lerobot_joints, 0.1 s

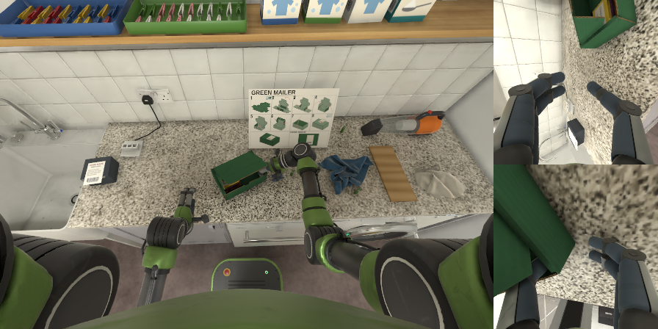R joints 1 10 77 54 -90 87, 527 -104 34, 1 24 -97, 2 -97 -24, 39, tips 0 -28 145, 12 27 146, -12 27 146. L joints -8 -41 141 -3 -80 7, 368 202 191, 87 -1 -49, -49 1 -87, 32, tips 0 26 146, 12 -24 147, -12 -24 147. Torso joints 816. Base. Head 0 60. Camera 99 0 895, 50 0 -87, 0 -100 0
{"right_j1.pos": 0.6, "right_j2.pos": 10.4, "right_j3.pos": 77.4, "right_j4.pos": 53.6, "right_j5.pos": -89.5, "right_j6.pos": 86.8, "right_grip.pos": 31, "right_thumb_x.pos": 0.0, "right_thumb_y.pos": -28.5, "right_thumb_z.pos": 145.1, "right_index_x.pos": 11.5, "right_index_y.pos": 27.2, "right_index_z.pos": 146.2, "right_middle_x.pos": -11.5, "right_middle_y.pos": 27.1, "right_middle_z.pos": 146.1, "left_j1.pos": -7.6, "left_j2.pos": -40.8, "left_j3.pos": 140.9, "left_j4.pos": -2.6, "left_j5.pos": -79.5, "left_j6.pos": 6.7, "left_grip.pos": 26, "left_thumb_x.pos": 0.0, "left_thumb_y.pos": 25.6, "left_thumb_z.pos": 145.7, "left_index_x.pos": 11.5, "left_index_y.pos": -24.3, "left_index_z.pos": 146.6, "left_middle_x.pos": -11.5, "left_middle_y.pos": -23.6, "left_middle_z.pos": 146.9, "t1.pos": 815.9, "forward.pos": 0.0, "left.pos": 0.0, "turn_left.pos": 0.0, "pan.pos": -0.1, "tilt.pos": 59.9}

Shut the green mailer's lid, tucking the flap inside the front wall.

{"right_j1.pos": 2.8, "right_j2.pos": 1.6, "right_j3.pos": 88.1, "right_j4.pos": 54.7, "right_j5.pos": -87.5, "right_j6.pos": 89.6, "right_grip.pos": 31, "right_thumb_x.pos": 0.0, "right_thumb_y.pos": -29.1, "right_thumb_z.pos": 145.9, "right_index_x.pos": 11.5, "right_index_y.pos": 27.1, "right_index_z.pos": 146.1, "right_middle_x.pos": -11.5, "right_middle_y.pos": 28.0, "right_middle_z.pos": 145.9, "left_j1.pos": -7.6, "left_j2.pos": -40.7, "left_j3.pos": 140.8, "left_j4.pos": -2.6, "left_j5.pos": -79.6, "left_j6.pos": 6.7, "left_grip.pos": 26, "left_thumb_x.pos": 0.0, "left_thumb_y.pos": 25.7, "left_thumb_z.pos": 145.7, "left_index_x.pos": 11.5, "left_index_y.pos": -25.0, "left_index_z.pos": 147.0, "left_middle_x.pos": -11.5, "left_middle_y.pos": -23.5, "left_middle_z.pos": 146.9, "t1.pos": 815.9, "forward.pos": 0.0, "left.pos": -0.1, "turn_left.pos": 0.0, "pan.pos": -0.1, "tilt.pos": 59.9}
